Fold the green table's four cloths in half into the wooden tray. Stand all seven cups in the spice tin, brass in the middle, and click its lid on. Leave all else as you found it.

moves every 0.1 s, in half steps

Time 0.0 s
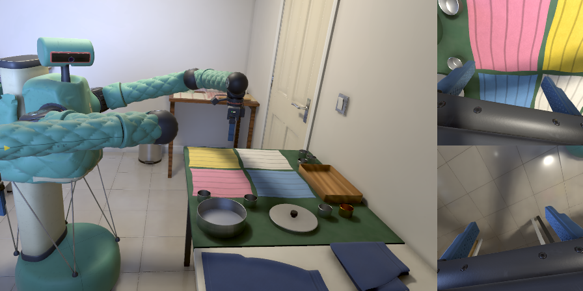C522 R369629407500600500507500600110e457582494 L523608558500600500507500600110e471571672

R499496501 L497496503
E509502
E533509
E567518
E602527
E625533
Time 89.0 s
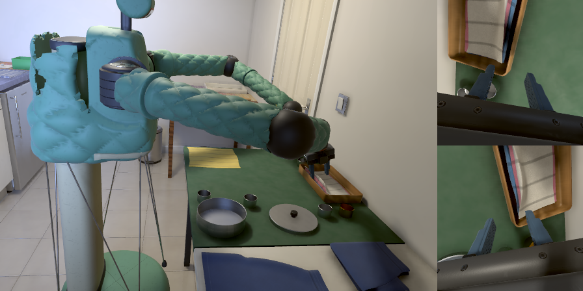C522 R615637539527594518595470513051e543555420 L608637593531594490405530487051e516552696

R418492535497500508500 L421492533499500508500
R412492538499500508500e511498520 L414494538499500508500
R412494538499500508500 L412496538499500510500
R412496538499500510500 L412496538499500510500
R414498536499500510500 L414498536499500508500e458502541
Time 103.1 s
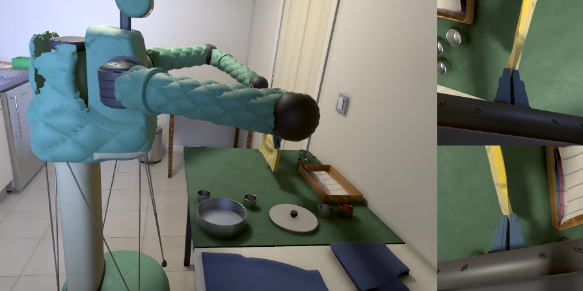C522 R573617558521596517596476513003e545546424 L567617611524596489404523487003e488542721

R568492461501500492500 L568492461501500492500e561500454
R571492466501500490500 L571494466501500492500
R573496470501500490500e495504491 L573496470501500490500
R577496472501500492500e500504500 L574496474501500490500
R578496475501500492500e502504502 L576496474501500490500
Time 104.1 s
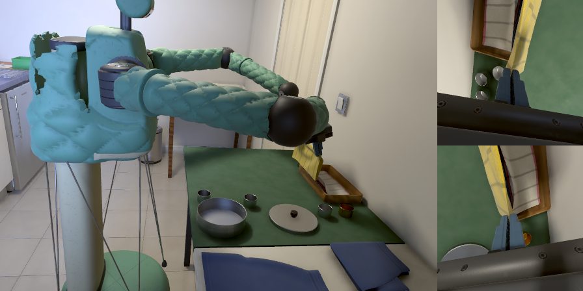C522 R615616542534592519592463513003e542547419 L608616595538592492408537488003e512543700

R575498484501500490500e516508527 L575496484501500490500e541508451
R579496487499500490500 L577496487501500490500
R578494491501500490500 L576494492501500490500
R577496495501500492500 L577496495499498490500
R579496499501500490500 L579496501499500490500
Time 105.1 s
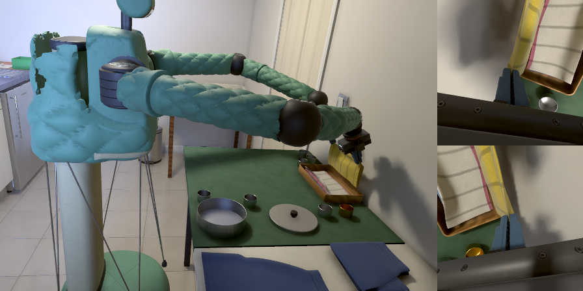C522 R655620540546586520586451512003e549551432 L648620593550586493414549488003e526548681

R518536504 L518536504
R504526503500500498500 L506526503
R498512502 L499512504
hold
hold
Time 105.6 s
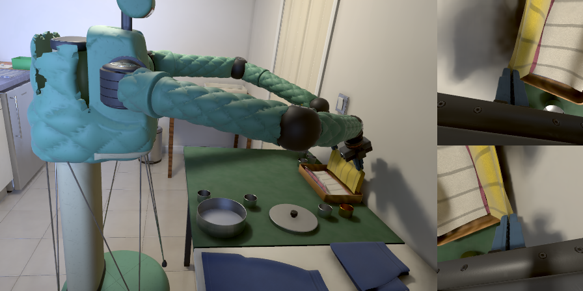C522 R658626541547586521586450512003e550554434 L650626594551586493414550488003e527552679

L498498502
hold
hold
hold
hold
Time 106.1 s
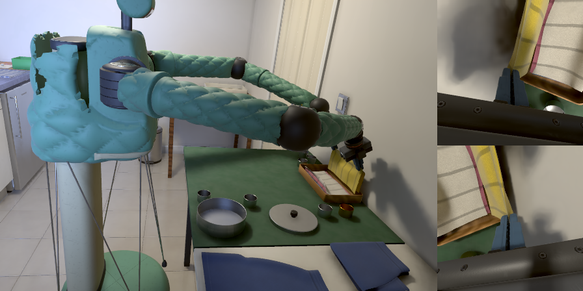C522 R658626541547586521586450512003e550555434 L651626594551586493414550488003e527552679

hold
hold
hold
hold
hold
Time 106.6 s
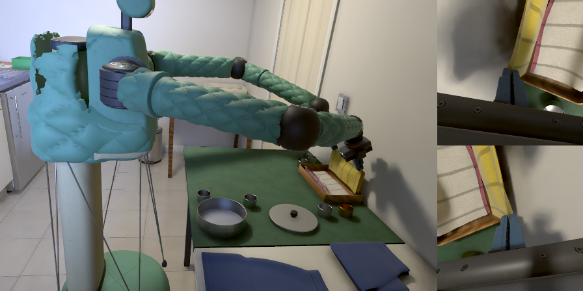C522 R658626541547586521586450512003e550555434 L651626594551586493414550488003e527552679

hold
hold
hold
R496502501 L496500501
R496506501 L494506501
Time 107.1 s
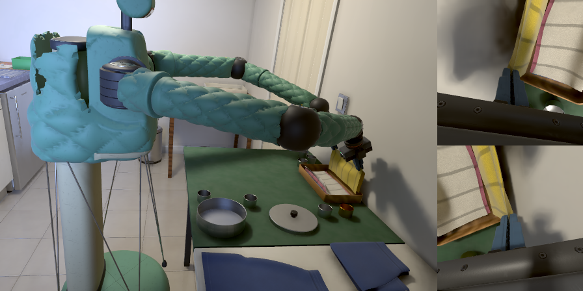C522 R658626541547586521586450512003e550555434 L650626594551586493414550488003e527552679

R492512501 L492514501
R488516498 L488516500
R480520497 L480518499500500498500
R476518497500500498500 L474518498501500496500
R472516498501500496500 L472518496501500496500
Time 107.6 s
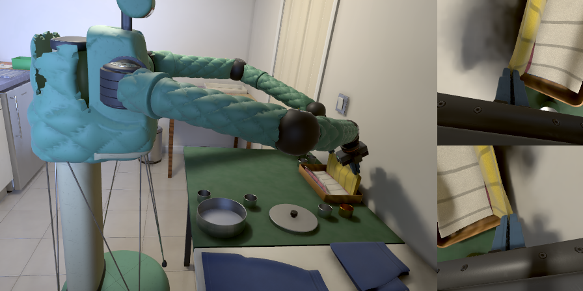C522 R655631540548585521585449512003e549557432 L647631593552585493415551488003e526555681

R472518498501500494500 L472518496501500496500
R472518498 L472518498501500496500
R472518498501500496500 L474520498501500496500
R474518498501500496500 L472520498501500496500
R474520496501500496500 L472520498501500496500e500516498
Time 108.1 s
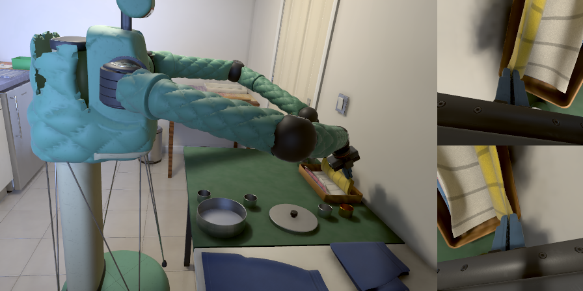C522 R648637540551583521583446512003e547560428 L641637592555583494417554488003e524557684

R472520498501500496500e500514502 L472518498501500496500
R470518498501500496500 L472516498501500496500
R472516498501500494500 L470518498501500494500
R472516496501500494500 L472518498501500494500
R472514496501500494500 L472516498501500494500
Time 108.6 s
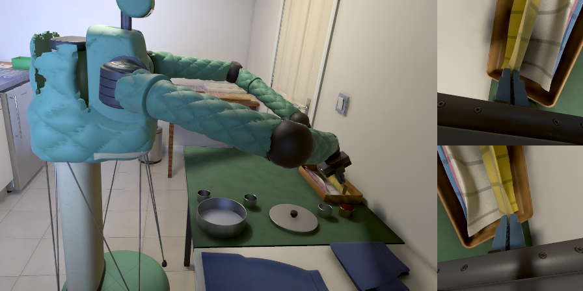C522 R642642539554581522581443511003e544563424 L634642592558581494419557489003e522560687

R472516498501500494500 L472516498501500494500
R472516498501500494500 L472514498501500494500
R470514496501500494500 L472514496501500494500
R470512496501500494500 L470512496501500494500
R470512498499500494500 L470512498501500494500
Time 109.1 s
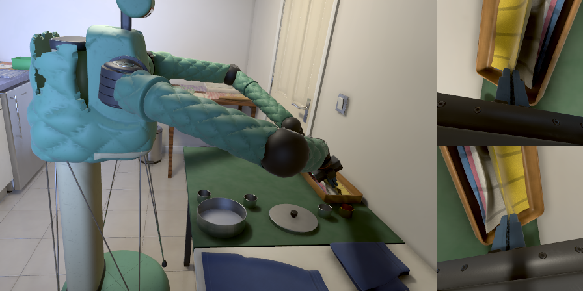C522 R635646538558578523578439511003e541567419 L628646591562578494422561489003e519564690

R472508498499500494500 L472510498501500494500
R476506499 L476508499
R480504499500500498500 L480504499500500498500
R486502500500500498500 L486500500500500498500
R492500499
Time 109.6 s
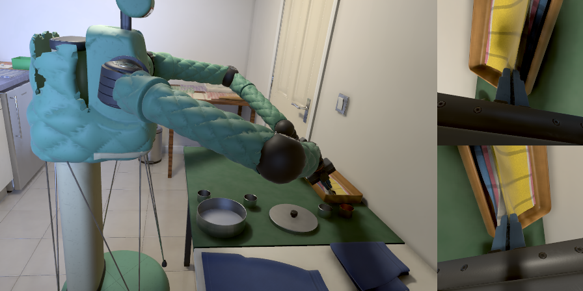C522 R629649537561576523576436511003e539569417 L622649590565576495424564490003e518567692

hold
hold
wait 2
R498496502500500500513 L496498501500500500514
hold
hold
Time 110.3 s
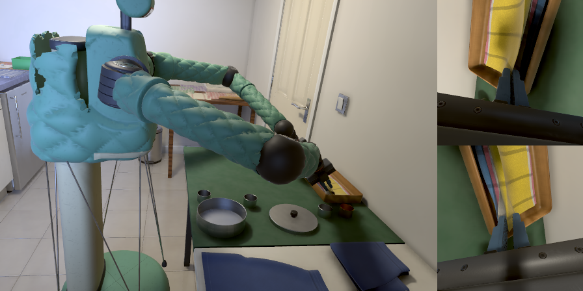C522 R629649537561576523576436511016e539570417 L621649590565576495424564490006e517567692

hold
hold
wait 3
R494492501 L496492501e507498491
R490486501e507494507 L492486501e505494493
R486478500500500502500 L486478498e505494495
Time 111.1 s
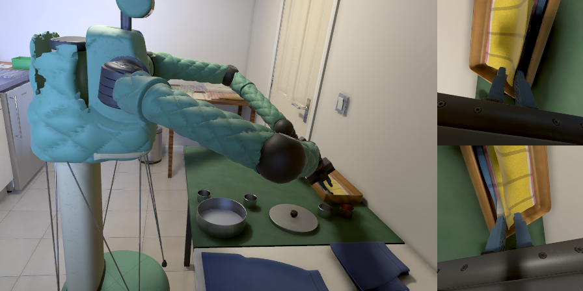C522 R628648537561576523576436511016e539569416 L621648590565576495424564490017e517565692

R482472499499500504500 L482474499499500504500e505486497
R480466499498500512510 L480466499498500512509e505480497
R480460499498500518500 L480460499497500520500e507470495
R480454499497500524522 L480454499496500526522
R478452497496500530500 L480454499496500530500
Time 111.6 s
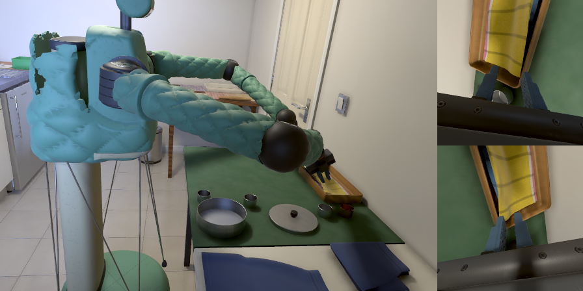C522 R623639536549584521584448512016e539561415 L616639589553585493415552489039e517558693

R482450497495500534535 L482450499496498532512
R484454500493500535500 L482454497495500534500
R488464502494500527500 L488464498496500528500
R492480503498500514500 L492480501
R496492499 L496492501499500504500
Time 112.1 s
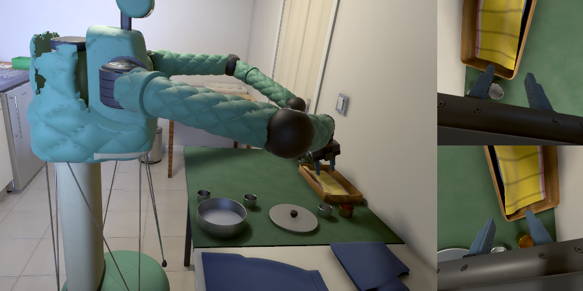C522 R621631536530594519594467513051e541554418 L613631589534594491406533487051e519551692

hold
hold
hold
hold
R498498498500500502500 L499498504502504500497
R497498494498500502495 L499500508504510503495
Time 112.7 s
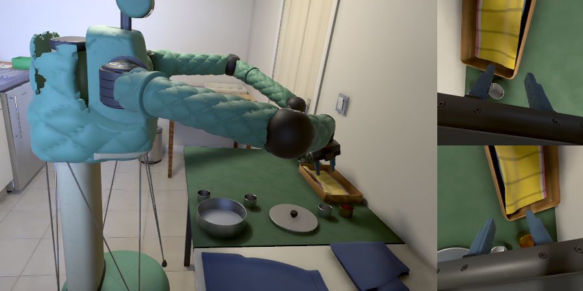C522 R621631535529594519594468513051e541554418 L614631589534594491406533489046e519551692

R496500487497500504500 L500500512506514503500
R494500485497500506491 L500500516508518503496
R493502481497502506500 L501500520509524505500
R493502477497502508496 L501502522511530506496
R493504475495500507500e503500505 L503504525513530506500e510498487
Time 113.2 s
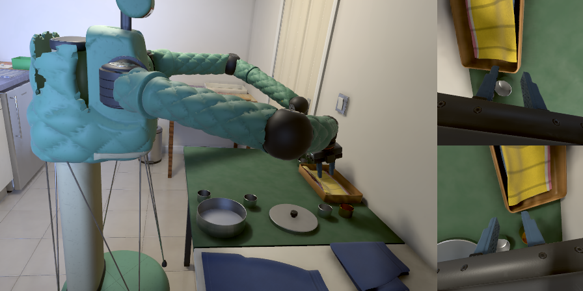C522 R620632530525596516596473513038e540554416 L614632594528596493405529511038e519550692

R493502475495500507497e505498507 L503504525511530506496e510496487
R493502475495500507500 L503504525511532508500e512502484
R493504475497502508496 L503506525511532508497
R493504475497500508500 L503504523509532507500
R493506475495500507497 L503504521509530505496
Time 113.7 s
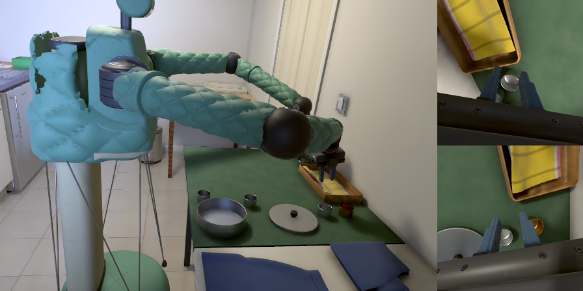C522 R619634523518598513597480514028e539552414 L616634600520598495411520540027e519548691

R493504477495500507500 L503504523509532505500
R493504477495500507496 L503506521507532507497
R491506475495502507500 L505506523507532507500
R491506475495502507496 L505506521507532507496
R493506477495500507500 L503506523507532507500
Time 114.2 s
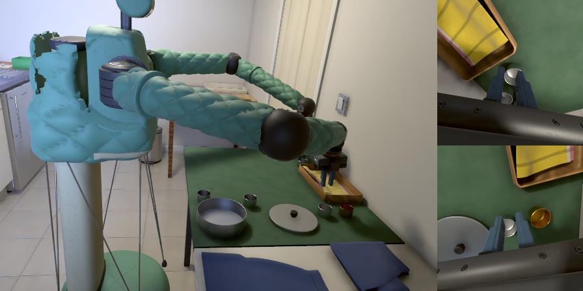C522 R617636517512599509598487513020e537553412 L617636604514599497423513563020e520549690

R495504477495500507497 L503506523505532507497
R493504477495500507500 L505504523505532507500
R493504475495500507497 L505504525505532509496
R493506475495500507500 L505504523505532509500
R493506475495500505497 L505506521505534509497
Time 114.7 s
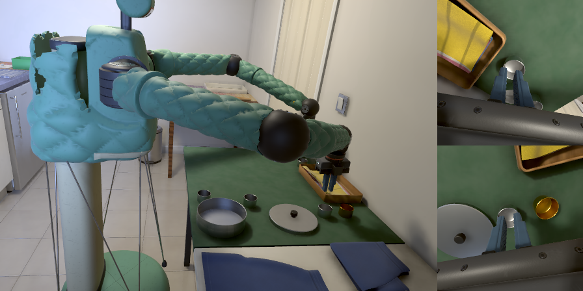C522 R616639510505600504599494514011e537553411 L619638610505600499447504585009e520550689

R493506477495500505500 L505508519503534506500
R493508475495500507500 L505508519501532506500
R495512477495500505500 L504510517501532504500e517514476
R495516481495500503500 L504514513502532502500
R494518487 L505516509502530502500
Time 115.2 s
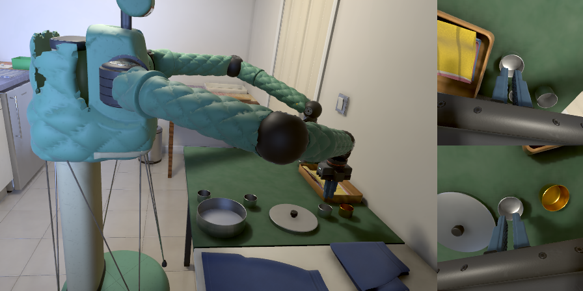C522 R615643504500600500599500514011e536554410 L621642614500600500474500597009e522551687

R495520493500500502503 L501520508502524500500
R496514497 L501518504500518500500
R498510502 L499514504500512500500
R498504502498500498496 L498506502500506500500
hold
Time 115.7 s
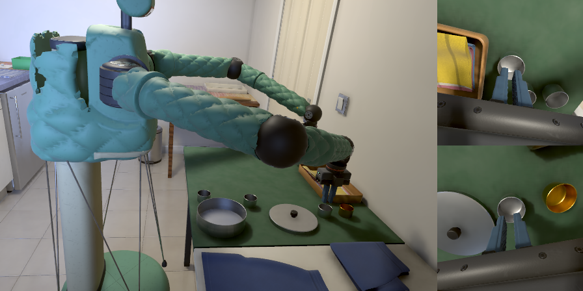C522 R615646503500600500599500514014e536556409 L622646615500600500486500599009e522554686

R498496502500500500500
hold
L498498502
hold
hold
hold
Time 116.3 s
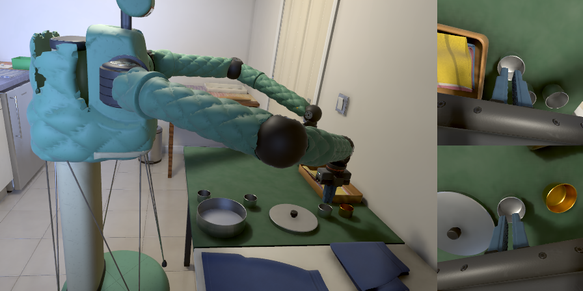C522 R615646503500600500599500514009e536556410 L622646615500600500486500599009e522554686

R499506504 L498496502
R501516506
R501526506
R501528504e517518525
R500532502e517518525
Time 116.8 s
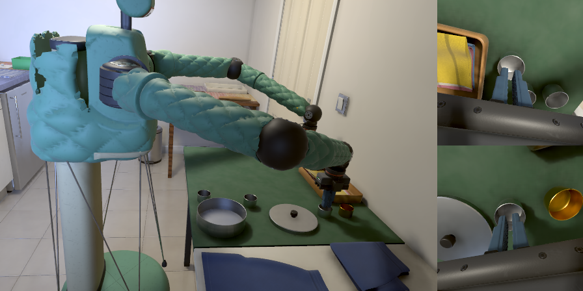C522 R616653504500600500599500514009e537558411 L622646615500600500486500599009e522554686

R498532502
R498526502
R496520501500502500507
hold
R498500502
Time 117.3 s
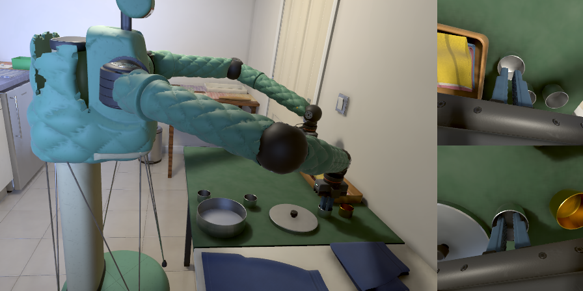C522 R616659504500600500599500513016e537561413 L622646615500600500486500599009e522555687

hold
R498496502498500498506
hold
R498496502500500500510
hold
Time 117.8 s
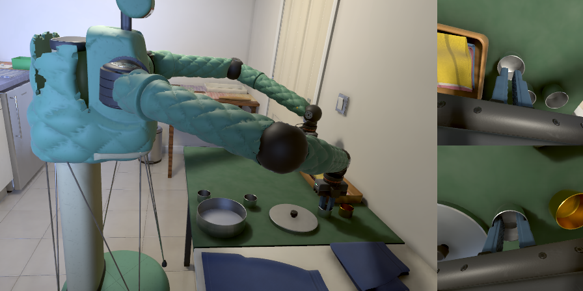C522 R616659504500600500599500513021e538561413 L622646615500600500486500599009e522555687

hold
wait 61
R498492502
R498484502
R498472500
R498468500
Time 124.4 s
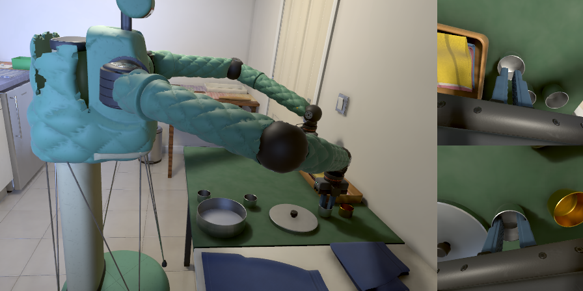C522 R616656504500600500599500513022e537560412 L622646615500600500486500599009e522555687

R498476502
hold
hold
hold
hold
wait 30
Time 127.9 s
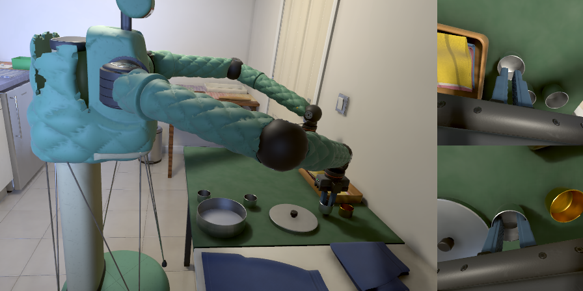C522 R616654504500600500599500513022e537559412 L622646615500600500486500599009e522555687

R494484501
R488470500
R478454499
R464448495
R443452492e483484477
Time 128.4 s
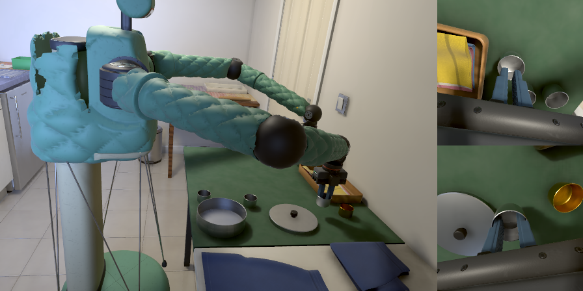C522 R611645503500600500599500513022e535556408 L622646615500600500486500599009e522555687

R423460489e478482471
R411472488
R409484485
R407486487
R405496485
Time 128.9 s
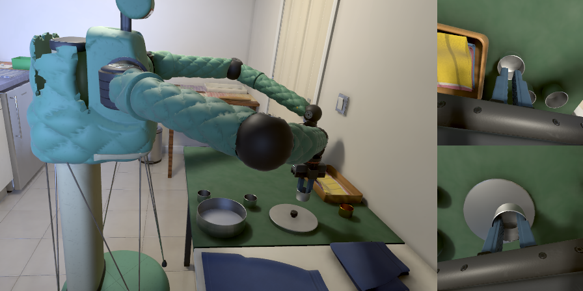C522 R588640500501600500599499513022e524552396 L622646615500600500486500599009e522555687

R405498485e470500470
R407496485
R405496485
R403498484
R409496485
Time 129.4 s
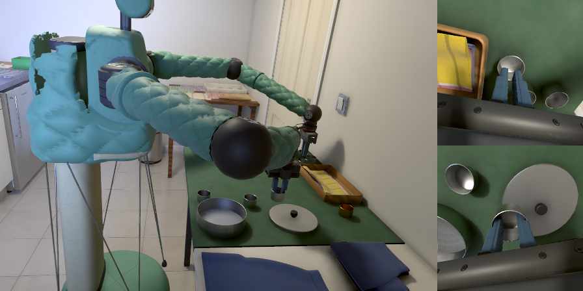C522 R564640495501600500599499513022e513553385 L622646615500600500486500599009e522555686

R407496485e465504473
R407496485e465504475
R407496483e461504472
R407502483e461510474
R409504483e463508477
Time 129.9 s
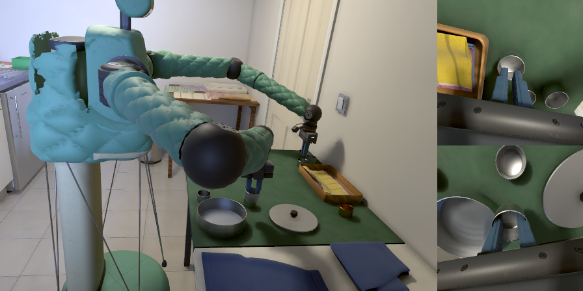C522 R540640491500600500599499513022e500554376 L622646615500600500486500599009e522555686

R421506487e470506482
R431508488
R449506491
R463504493
R478500497
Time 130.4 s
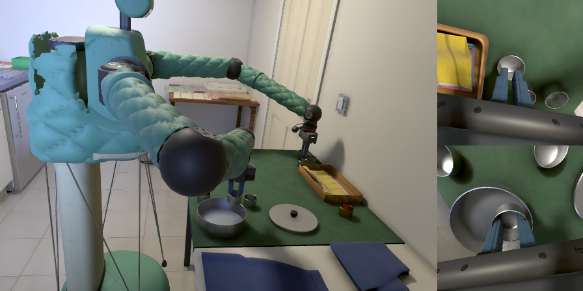C522 R526642488500600500599500513022e492555371 L622646615500600500486500599009e523555686

hold
hold
hold
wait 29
R500502500500498500500
R500508498
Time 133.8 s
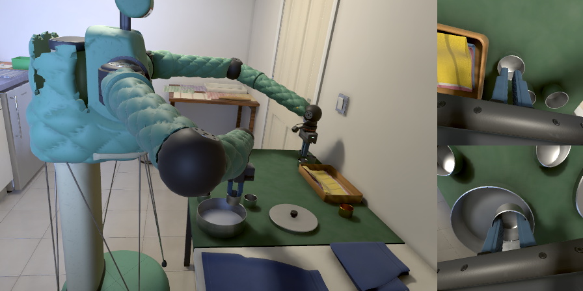C522 R526642488500600500599500513022e491555371 L622646615500600500486500599009e523555686

R500514498
R500518498
R500522500
R498526502
R498528502
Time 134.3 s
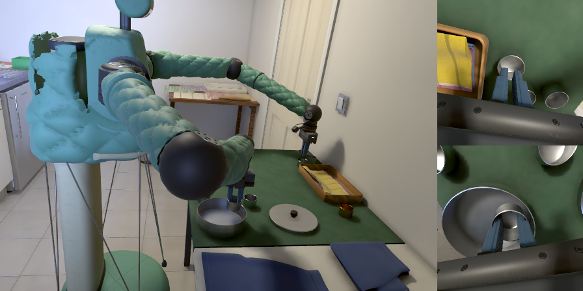C522 R527648487500600500599500514022e492557372 L622646615500600500486500599009e523555686

R498528502
R498526502
R500524502
R501522504
R499518504e520504513
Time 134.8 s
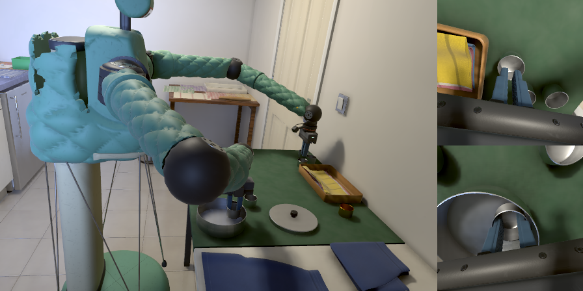C522 R527656487500600500599500514022e494560373 L622646615500600500486500599009e523555686

R497510504
R500506502
hold
hold
hold
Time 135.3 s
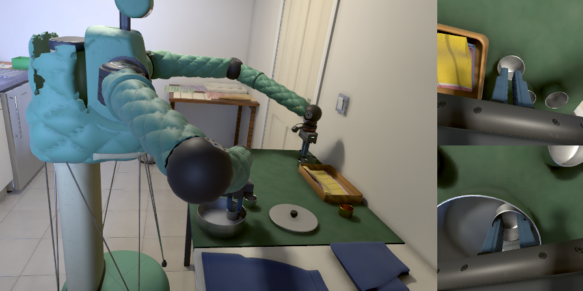C522 R527658488500600500599500514022e495560373 L622646615500600500486500599009e523555686

hold
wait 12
R498500500498500500497
R498498500498500500490
R498498502500500500490
hold
